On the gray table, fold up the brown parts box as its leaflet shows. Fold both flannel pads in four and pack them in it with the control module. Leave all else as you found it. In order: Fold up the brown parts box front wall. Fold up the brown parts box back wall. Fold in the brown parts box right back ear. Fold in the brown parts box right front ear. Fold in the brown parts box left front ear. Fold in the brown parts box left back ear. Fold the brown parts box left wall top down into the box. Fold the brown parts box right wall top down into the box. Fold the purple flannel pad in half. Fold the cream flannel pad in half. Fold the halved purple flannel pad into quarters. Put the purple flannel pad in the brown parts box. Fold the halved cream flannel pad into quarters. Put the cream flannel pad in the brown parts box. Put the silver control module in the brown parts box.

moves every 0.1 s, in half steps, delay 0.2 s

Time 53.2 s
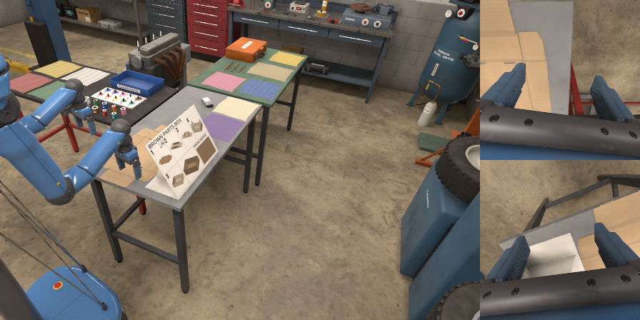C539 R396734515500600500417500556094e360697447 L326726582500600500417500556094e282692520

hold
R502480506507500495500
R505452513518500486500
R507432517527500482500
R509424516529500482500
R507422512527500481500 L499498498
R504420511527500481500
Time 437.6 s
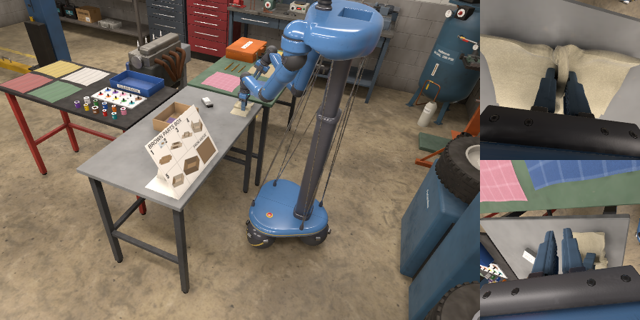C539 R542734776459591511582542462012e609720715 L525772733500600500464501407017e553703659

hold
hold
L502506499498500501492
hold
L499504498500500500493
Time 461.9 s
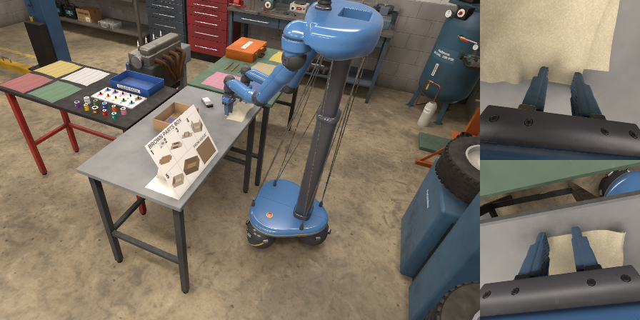C539 R526772760500600500592500461034e594717719 L499772717500600500447500415034e544705651

hold
R500506500500500500493 L500510500500500500493
hold
hold
R500506500499500498504
hold
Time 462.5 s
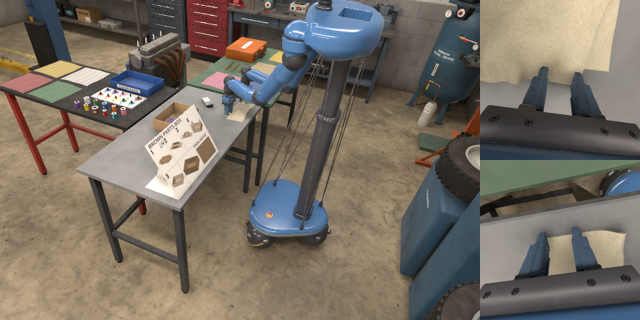C539 R526772760500600501592501461034e594717719 L499772717500600500447500415031e544704651

hold
R498506501500500500493 L501510497500500500492
hold
R500506500500500500492
hold
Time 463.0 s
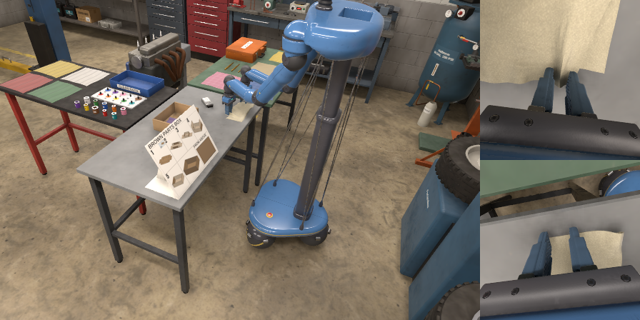C539 R526772760500600500592500461028e594717719 L499772717500600501447501415021e544705651

hold
hold
R498506501500500500492 L499510498498500501492
hold
hold
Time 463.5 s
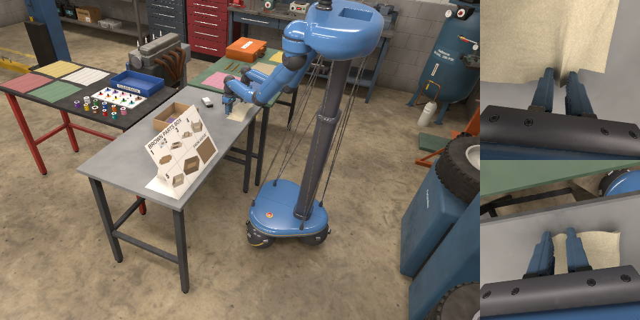C539 R526772760500600500592500461015e594717719 L499772717500600501447501415021e544705651

hold
hold
hold
R501506502502500499493 L501508497500500500493
R501504502
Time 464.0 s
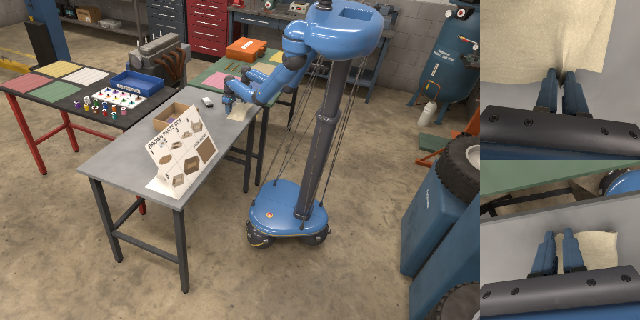C539 R525772760500600500592500461014e594717719 L499772717500600500447500415013e544704651

R501502502 L499506496498500501497
R500500500 L500504496
R500496500500500500497 L501500497
R500492500 L501496497
R500488500500500500506 L499490498
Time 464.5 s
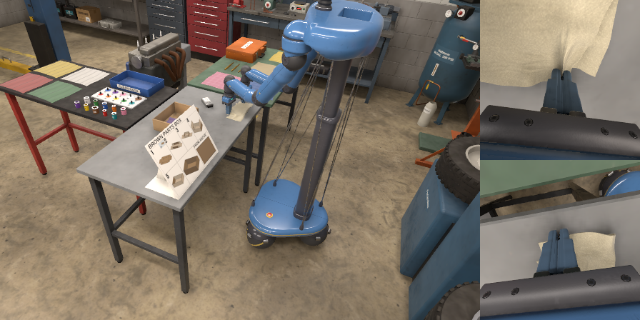C539 R526772760500600501592500461000e594717719 L499771717500600500447500415003e544705651

R500484500 L500486500500502500509
R500482500 L500482500
R500480500 L500478500
R500480500 L502480499
R500488500 L500488500
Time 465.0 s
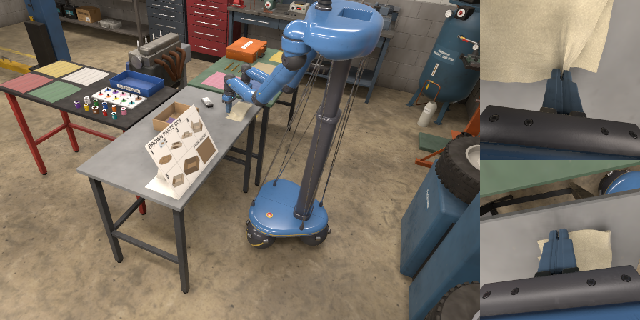C539 R526768760500600501592500461002e594717719 L499768717500600500447500415003e544705650

hold
hold
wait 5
L501498502
hold
hold
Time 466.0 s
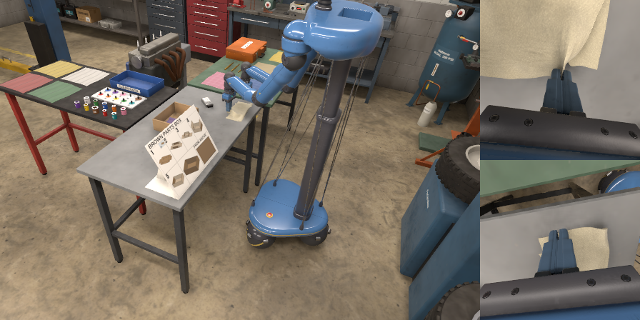C539 R526766760500600501592500461002e594717719 L499766717500600500447500415003e544705650

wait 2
R494500496500498500518
R488500492500496500534
R485502491500496500500
R488506492500496500500
R491508493
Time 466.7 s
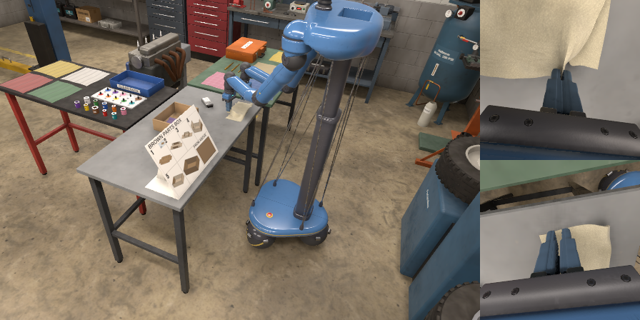C539 R524766759500600501593500462008e593717719 L499766717500600500447500415003e544705651

R496510495
R499516498
R502522499
R500520500
R500514500
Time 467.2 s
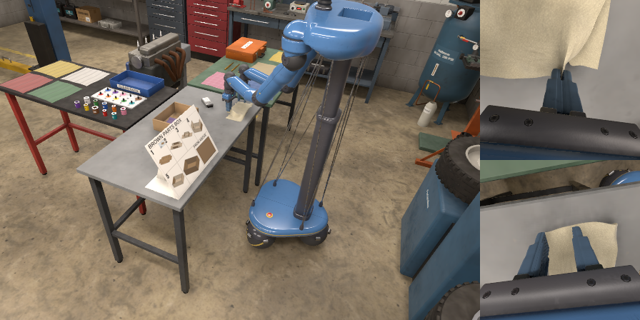C539 R522769757500600501593500464036e592717719 L499766717500600500447500415003e544705651

R500508500
R500506500
hold
hold
R500506500500500500490
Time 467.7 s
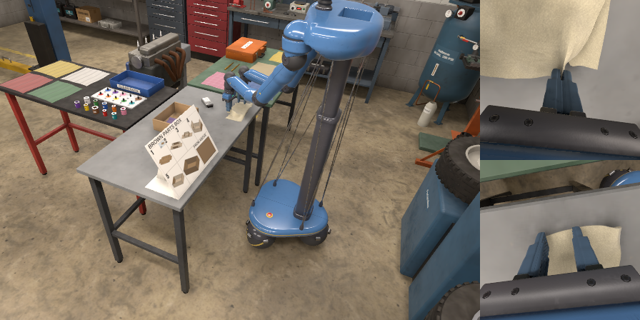C539 R522772757500600500593500464036e592717719 L500766717500600500447500415003e544705651

R500506500500500500490
R500506500500500500490
hold
hold
hold
R500506500500500500494
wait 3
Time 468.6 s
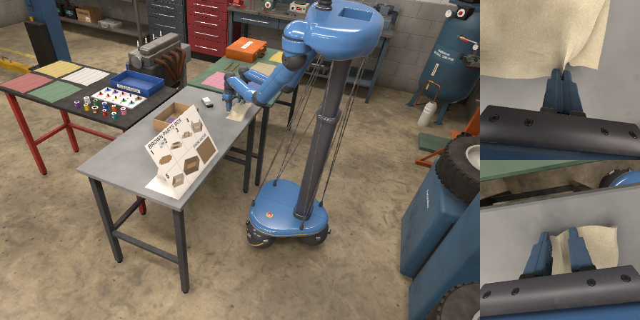C539 R522772757500600500593500464027e592717719 L500766717500600500447500415003e544705651

hold
hold
R502506499502500499492
hold
R500506500
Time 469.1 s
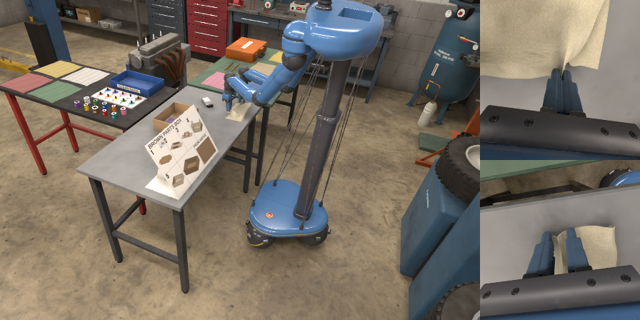C539 R522772757500600500593500464015e592717720 L500766717500600500447500415003e544705651

hold
R500506500500500500493
hold
R500504500
R500500500
R500498500501500502497
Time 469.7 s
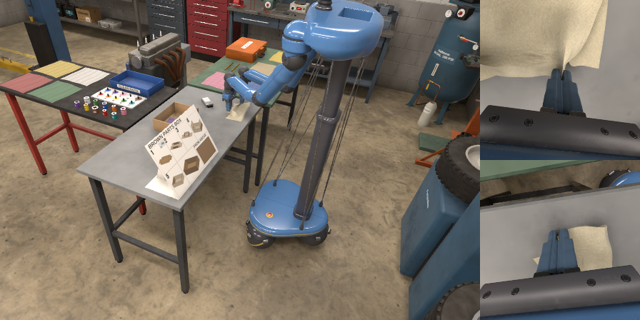C539 R522772757500600500593500464004e592717719 L500766717500600500447500415003e544705651

R502494499
R502488499
R500484500500500500509
R500482500499500498490
R500480500
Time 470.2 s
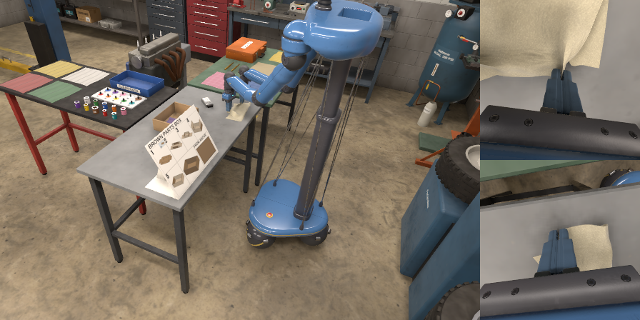C539 R522770757500600501593501464003e593717719 L499766717500600500447500415003e544705651

R500480500
R500486500
hold
hold
hold
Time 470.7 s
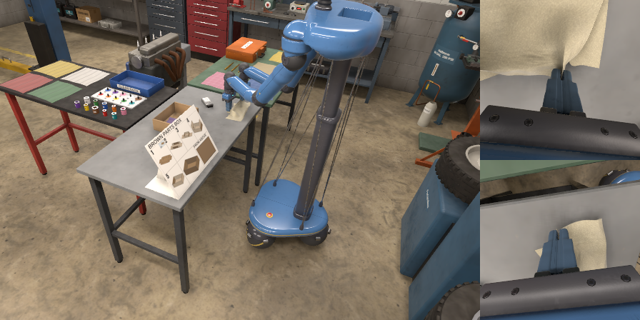C539 R522766757500600500593500464003e592717720 L499766717500600500447500415003e544705651

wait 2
R507486495503498507500 L508478493507496512500
R511474491506496515500 L517456484513492527500
R520468485510494520500 L531446475515488533500
R526466483510492520500 L540444471515486531500
R527468482510492520500 L545448467516486528500
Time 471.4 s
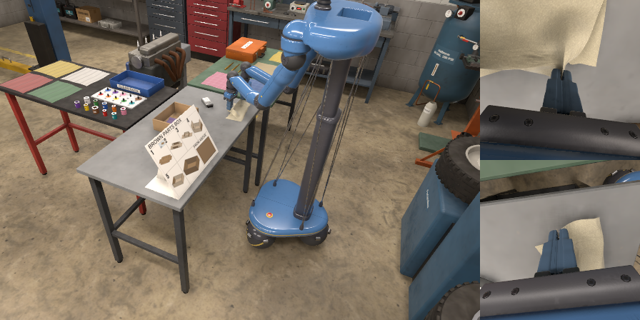C539 R523763757495600502594505466003e596718717 L501761716490599505449499414003e549710645

R527472481510492520500 L547454466518486527500
R529476480509492518500 L549464467517486526500
R527480481509494516500 L548474470516488524500
R516490487 L531486481510494515500
R507498495501500504500 L510494492502498506500
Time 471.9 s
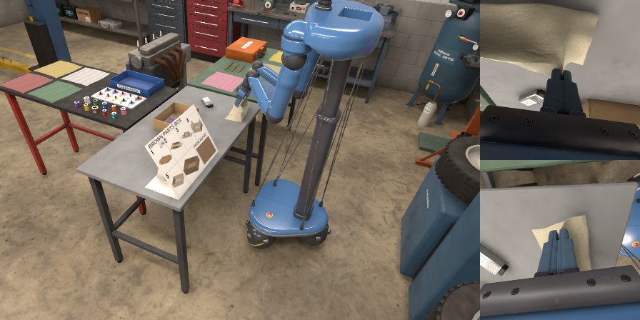C539 R531754751476596511593526474003e612721709 L513748707463591517461501408003e565719627

hold
hold
hold
L502500499
hold
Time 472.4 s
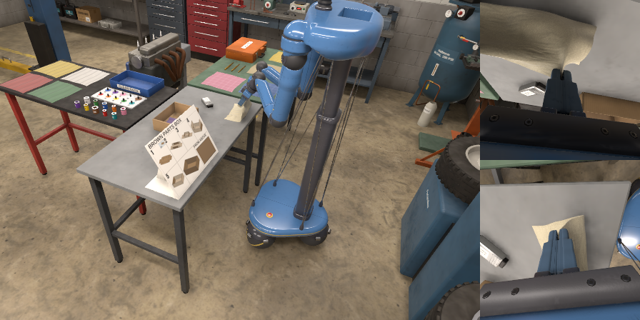C539 R533753750471595513592531476003e617721706 L517746704456588520463503407003e568720621

hold
hold
R498500501
R491506499 L486508503499500496500
R478518500502498499500 L466522507493502488500
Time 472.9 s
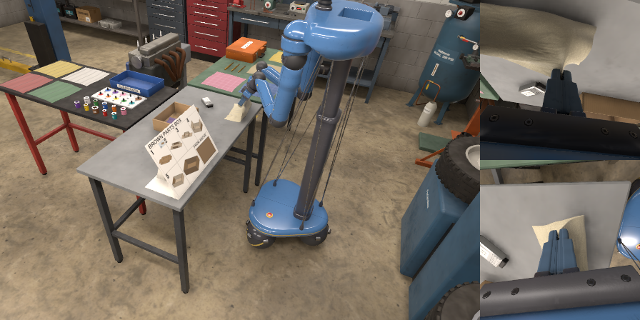C539 R533753750471595513592531476003e617721706 L517746704456588520463503407003e568720621

R468526500502496499500 L454534510490504480500
R465532499502494499500 L453544512488504477500
R469534497 L459550510488506475500
R473534498499498498500 L465554505487506473500
R481532497497500493500 L475552502487504473500
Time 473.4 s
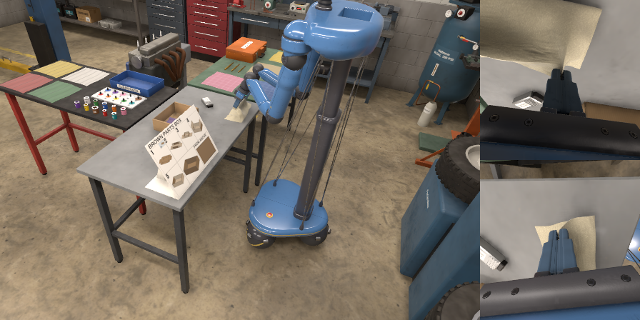C539 R527759750472595513593530479003e613721708 L509753707468594514462501408003e562718629

R491532495495500487500 L484546502488504475500
R499530496491500482500 L492538501489504478500
R501522497488500477500 L497528499493502481500
R502514499487500473500 L500520500495500487500
R502510499489500472500 L500512500496500491500
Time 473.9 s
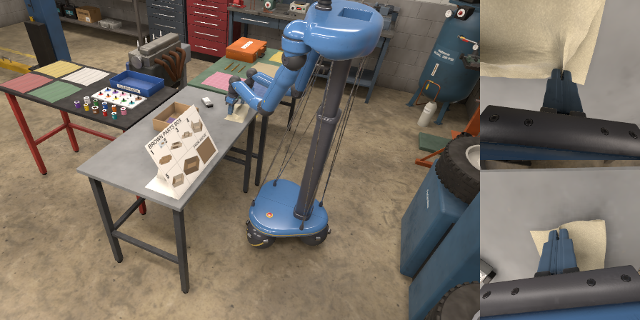C539 R522768749481598509595521478003e606720711 L502767708493600503458500409003e551712640

R502506499492500480500 L500506500
hold
R500500500499500498509
hold
hold
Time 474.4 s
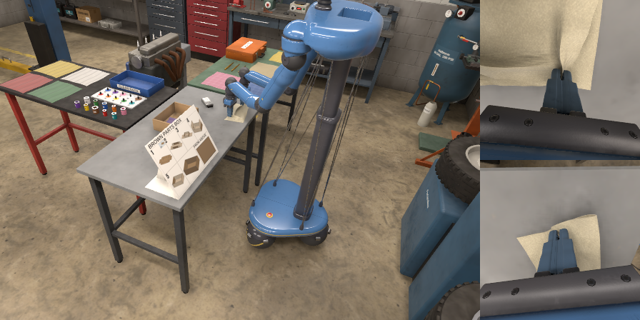C539 R523770749500600500597500477003e595718716 L502771708500600500457500410003e548711642

hold
R500500500
hold
hold
hold
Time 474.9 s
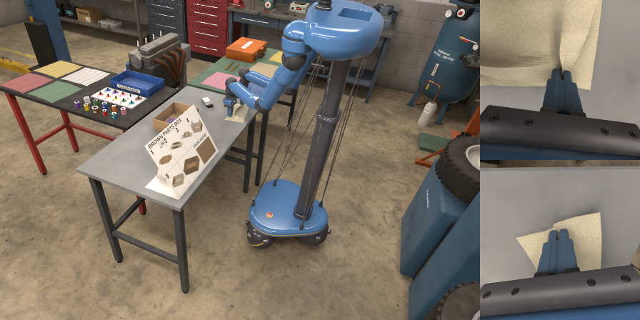C539 R523770749500600500597500477003e595718716 L502770708500600500457500410003e548711642

hold
R496498501 L499498496
R493498503500500500513 L498498494500500500513
R486498503 L496500489
R482500503500500500527 L494500485500500500527
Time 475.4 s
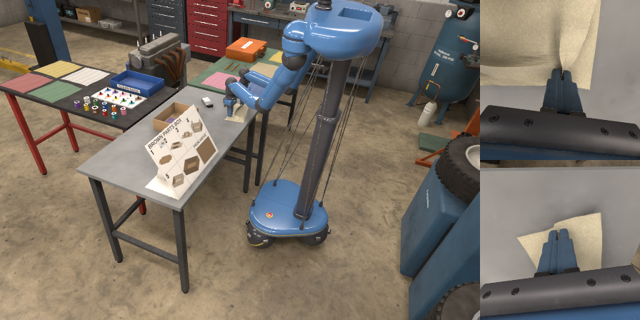C539 R522770749500600500597500477003e595718716 L502770707500600500457500410003e548711642

R480500504 L493498483
R480498504500500500539 L493498483500500500539
R480498504 L491500484
R481498506500500500512 L494500485500500500513
R484498504 L496498489
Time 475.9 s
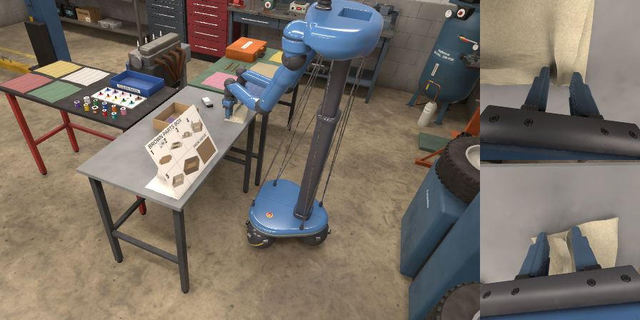C539 R517770750500600500597500477041e591717718 L500770703500600501457501410038e549712639

R488496503 L496496491
hold
hold
hold
hold
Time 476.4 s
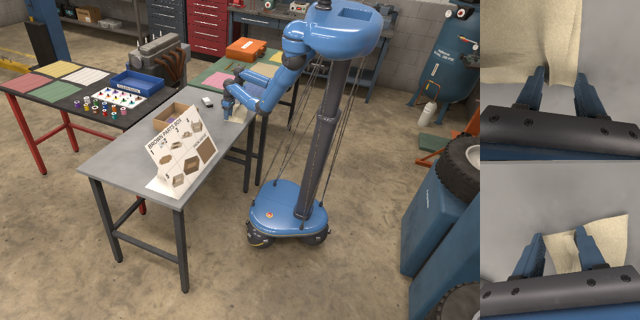C539 R514770751501600500597500477046e587715719 L499770701500600501457501410044e549713638

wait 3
R507494497501500502488 L503496503498500501492
R515492494501500502474 L506494509498500501483
R517494495 L506494510
R514496498500500500465 L506496509500500500474
R514498497 L506498509
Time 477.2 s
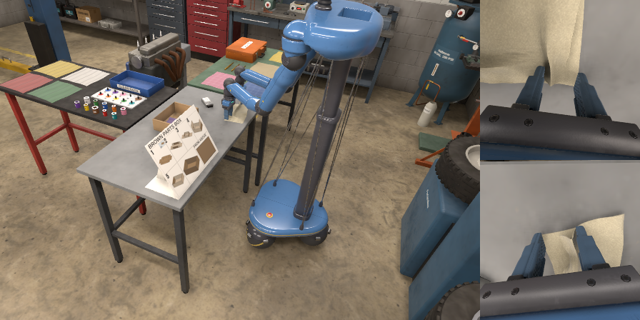C539 R516769750500600501597500477044e589716718 L500769702500600500457500410044e549712639

R511500496 L504500509
R506500498 L502502506
R502504499 L500504500
R502510499 L499508498
R500514500 L500512500
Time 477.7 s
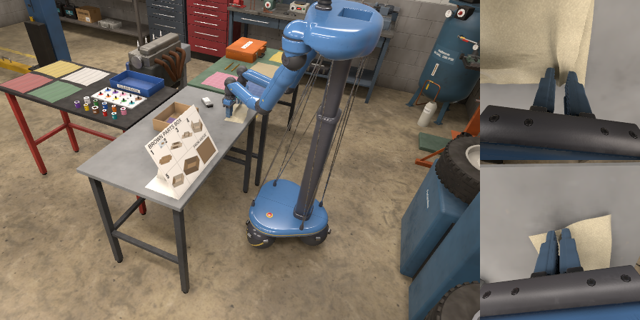C539 R519768749500600501597501477008e592717717 L501769704500600500457500410018e549712640

R500512500 L500512500
R500510500 L500510500
R500508500
R500504500 L502506499
hold
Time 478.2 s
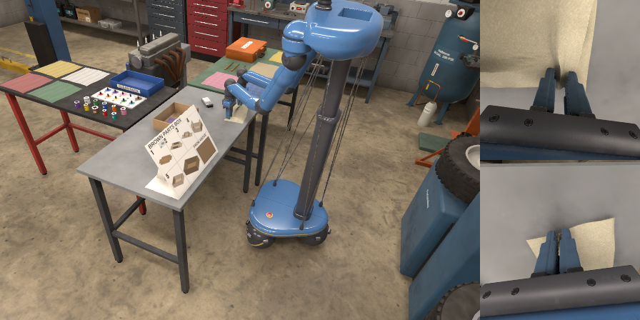C539 R519771749500600501597500477008e592717717 L501771704500600500457500410018e549712640

hold
R498504501500500500507 L499506496499500498505
R494504502500500500513 L498506494499500498510
R492504501 L498506494
R492504501500500500519 L497506493498500501512
R492504501 L497506493
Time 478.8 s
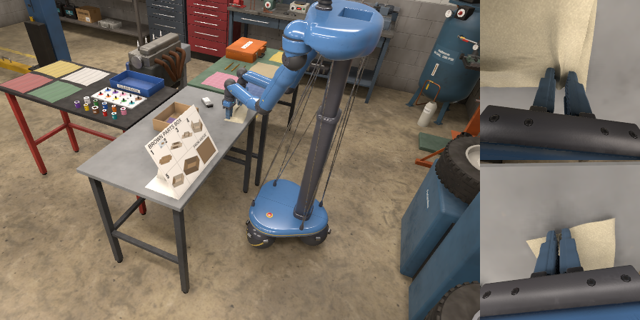C539 R518771750500600501597501477008e592717717 L500771704500600500457500410021e548712640

R493504503500500500509 L499506492500500500504
R494504502 L499506492
R494504502500500500505 L500506494499500498505
R494504500 L498506494
R494504500 L498506494
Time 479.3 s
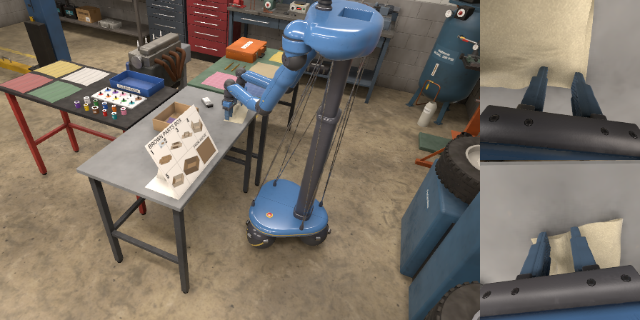C539 R517771750499600501597501477032e590716718 L500771702500600500458500409036e549712639

hold
hold
hold
L503506501
R498504501499500498500 L504506505500500500500
L506504509
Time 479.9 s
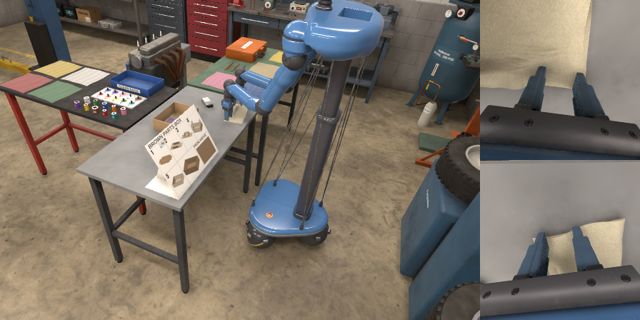C539 R516771750499600501597501477037e589716718 L500771702500600500458500409040e549712639

L506504509
R500496500 L503498507
R500486500 L502488506
R498472501 L502478506
R501460504501500502500 L505470507500498500512
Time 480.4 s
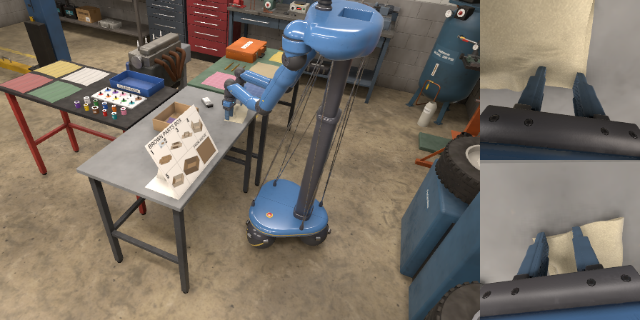C539 R516771750500600500597500477037e589716718 L500771703500600500458500409041e549712639

R514454514503504507500 L517468515500494500500
R528454526505506513500 L528470527500492500525
R532454532507506517500 L535472533500490500500
R531452535507508517500 L533474534500488500518
R531452533507508517500 L536488535500488500500
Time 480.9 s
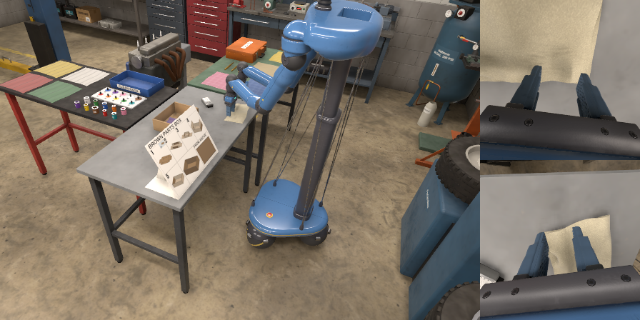C539 R518761753495600503597506475037e592717718 L504764707500600500461500408059e549711642

R531454533507508517500 L538502536500490500511
R532458532504506516500 L538506536500490500500
R534464532500506515500 L536504535500490500500
R537468533500506515500 L524504523502492499500
R538468534500506515500
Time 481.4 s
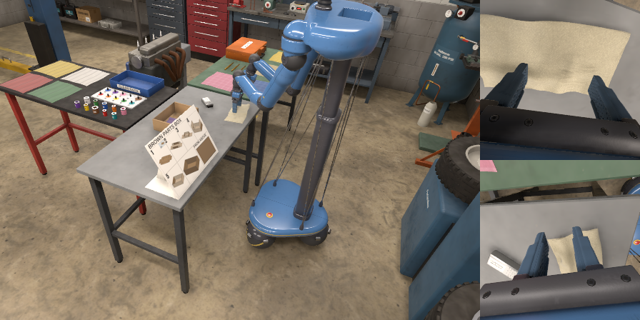C539 R527748762479597509592523469037e602719716 L514761717500600500471500404088e552709647

R537468533500506515500 L500500500500500500500
R534466532500506515500
R534466532500506515500
R533470530502506514500
R521482520501504508500
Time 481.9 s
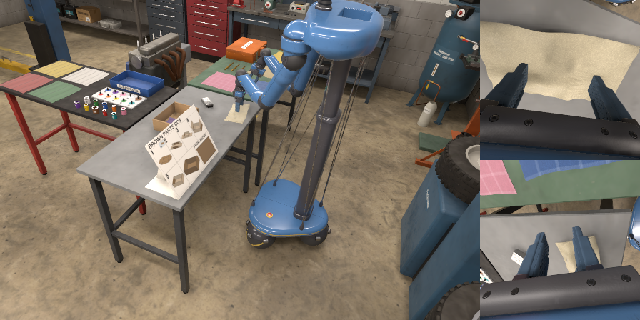C539 R536740771466594510587535464037e608720715 L517762720500600500474500403088e553709648

hold
R500498500500500500500
hold
L499502498
R500500500 L502514499500498500500
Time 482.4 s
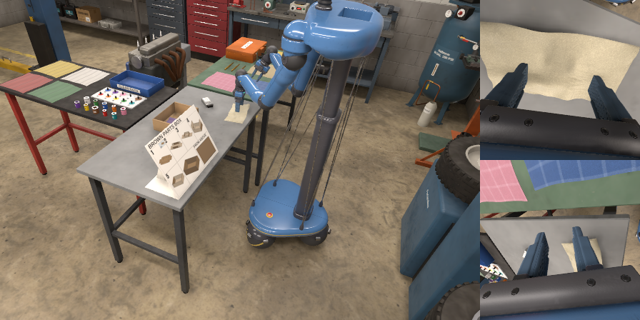C539 R542734776459590511582542462037e610720715 L517762720500600500474500403088e553709648

L503528503500494500500
L504532505
L503530503502498499500
L503524501502498499500
L502518499
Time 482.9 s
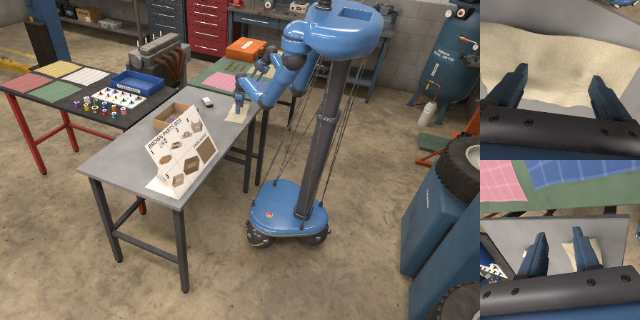C539 R542734776459590511582542462037e610720715 L517767720500600500477500403088e553709649

L500512500
L500510500
R500500500 L500506500
hold
L500508500
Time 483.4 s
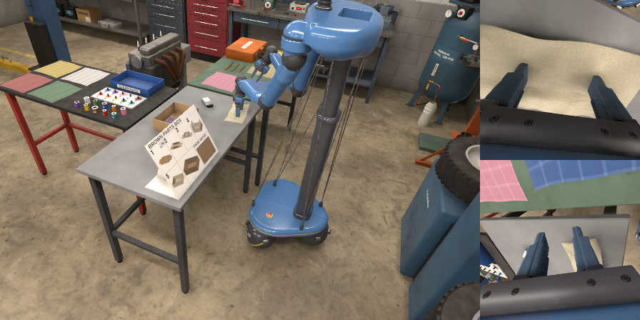C539 R542734776459590511582542462037e610720715 L518772721500600501478501403088e553709649

hold
hold
L500508500500500500493
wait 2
L500508500502500499504
hold
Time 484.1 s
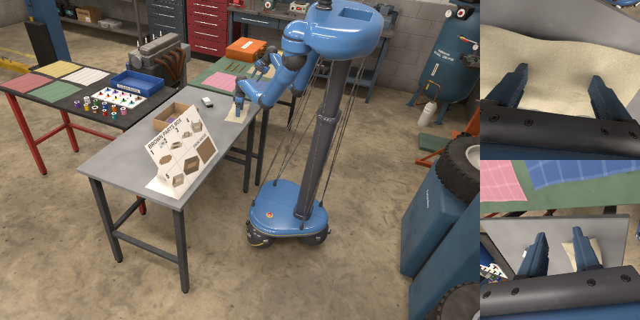C539 R542734776459590511582542462037e610720715 L518772721500600500478500403088e553709649

hold
L501508497500500500494
hold
L502508499501500497493
L501508497501500497504
hold
L500508500
